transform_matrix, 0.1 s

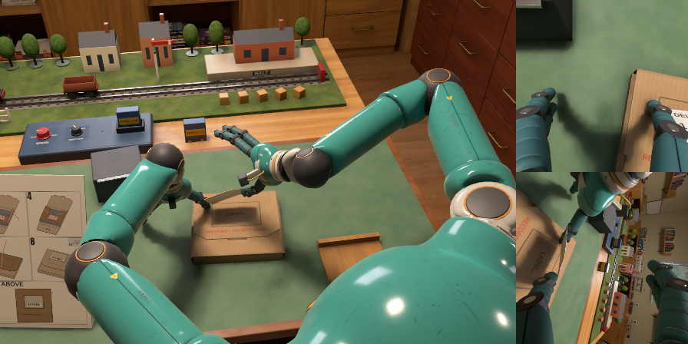R 576 -124 178, 88 9 -46, 46 5 89, 126, tips 0 -74 145, 12 72 146, -12 72 147. L 664 -9 38, 33 -19 -92, -45 -89 2, 126, tips 0 75 145, 12 -74 147, -12 -74 147. Base. Camera -163 404 920, 60 -48 -65, -63 -78 0
right matrix: -0.099 0.458 0.884 0.576 0.995 0.048 0.087 -0.124 -0.002 0.888 -0.460 0.178; gripper: 0.126; thumb: 0.000 -0.074 0.145; index: 0.012 0.072 0.146; middle: -0.012 0.072 0.147
left matrix: 0.829 -0.449 0.333 0.664 -0.408 -0.893 -0.188 -0.009 0.382 0.020 -0.924 0.038; gripper: 0.126; thumb: 0.000 0.075 0.145; index: 0.012 -0.074 0.147; middle: -0.012 -0.074 0.147
base: 0.000 0.000 0.000

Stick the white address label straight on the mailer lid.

right matrix: -0.038 0.460 0.887 0.581 0.999 0.019 0.033 -0.130 -0.002 0.888 -0.460 0.176; thumb: 0.000 -0.073 0.146; index: 0.012 0.072 0.147
left matrix: 0.829 -0.445 0.339 0.666 -0.413 -0.896 -0.167 -0.008 0.378 -0.002 -0.926 0.034; gripper: 0.116; thumb: 0.000 0.069 0.148; index: 0.012 -0.073 0.146; middle: -0.012 -0.073 0.147
